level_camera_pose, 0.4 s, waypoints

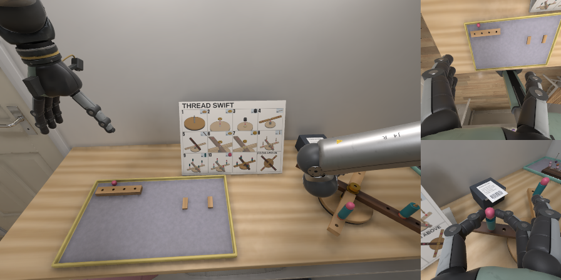R 386 463 470, 50 39 77, 84 -2 -54, 13, tips 0 -18 144, 23 78 145, 0 13 146, -23 86 142. L -316 258 369, 0 100 0, 99 0 -11, 126, tips 0 76 145, 23 -74 147, 0 -74 147, -23 -74 147. Base. Camera 613, 0 64 77, 100 0 0
R597616367550539577584498446013t500500500i500500500m500500500r500500500 L421564342500600500599500489126t500500500i500500500m500500500r500500500 B500500500

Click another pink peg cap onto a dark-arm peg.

R597616368550539577584498446001t500510496m500485494r500501500
